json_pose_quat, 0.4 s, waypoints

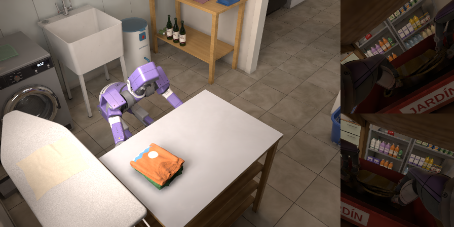R 792 -51 558, 37 31 -88, 92 -1 39, 5, tips 16 31 126, 22 51 126, 7 51 126, -13 47 122. L 790 102 556, 39 -3 -92, -92 0 -39, 1, tips 16 -36 126, 21 -53 126, 8 -52 127, -13 -47 121. Base. Camera 1569 -947 2102, -55 49 -67, 69 73 -3
{"right": {"position": [0.792, -0.051, 0.558], "rotation": [0.029, 0.666, 0.703, 0.246], "gripper": 0.005, "thumb": [0.016, 0.031, 0.126], "index": [0.022, 0.051, 0.126], "middle": [0.007, 0.051, 0.126], "ring": [-0.013, 0.047, 0.122]}, "left": {"position": [0.790, 0.102, 0.556], "rotation": [0.127, -0.689, 0.697, -0.151], "gripper": 0.001, "thumb": [0.016, -0.036, 0.126], "index": [0.021, -0.053, 0.126], "middle": [0.008, -0.052, 0.127], "ring": [-0.013, -0.047, 0.121]}, "base": [0.000, 0.000, 0.000]}

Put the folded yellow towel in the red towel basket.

{"right": {"position": [0.788, -0.051, 0.548], "rotation": [-0.013, 0.680, 0.703, 0.206], "gripper": 0.000, "thumb": [0.019, 0.072, 0.106], "index": [0.018, 0.026, 0.113], "middle": [0.005, 0.039, 0.119]}, "left": {"position": [0.786, 0.101, 0.547], "rotation": [0.085, -0.697, 0.704, -0.107], "gripper": 0.000, "thumb": [0.020, -0.076, 0.105], "index": [0.019, -0.030, 0.115], "middle": [0.005, -0.038, 0.119], "ring": [-0.013, -0.047, 0.122]}}
